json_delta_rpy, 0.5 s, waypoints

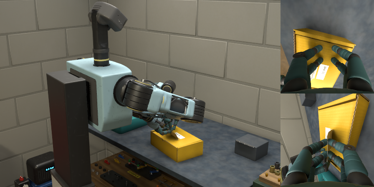R 423 34 980, 78 -4 -62, -62 3 -78, 0, tips 18 -3 131, 19 7 131, -19 6 130, -19 -4 130. L 491 113 941, 3 0 -100, 98 18 3, 22, tips 18 18 131, 19 -19 131, -19 -18 131, -19 18 131. Base. Camera -580 -1222 1669, 53 79 -30, 83 -56 -1

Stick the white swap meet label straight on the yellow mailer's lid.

{"right": {"position": {"x": 14.5, "y": -1.4, "z": 14.4}, "rotation": {"roll": 1.2, "pitch": 15.8, "yaw": -0.1}, "thumb": {"thumb_x": 0.1, "thumb_y": 17.8, "thumb_z": -10.8}, "index": {"index_x": 0.0, "index_y": -26.8, "index_z": -16.4}, "middle": {"middle_x": 0.0, "middle_y": -24.1, "middle_z": -15.2}, "ring": {"ring_x": 0.0, "ring_y": 24.1, "ring_z": -15.4}}, "left": {"position": {"x": 0.1, "y": -0.2, "z": -4.6}, "rotation": {"roll": 0.0, "pitch": 0.2, "yaw": 0.2}, "grip": 0.22, "thumb": {"thumb_x": 1.0, "thumb_y": 2.9, "thumb_z": 1.0}, "index": {"index_x": 0.0, "index_y": 0.7, "index_z": -0.4}, "middle": {"middle_x": 0.0, "middle_y": -1.0, "middle_z": 0.2}, "ring": {"ring_x": 0.0, "ring_y": 4.2, "ring_z": 0.5}}}
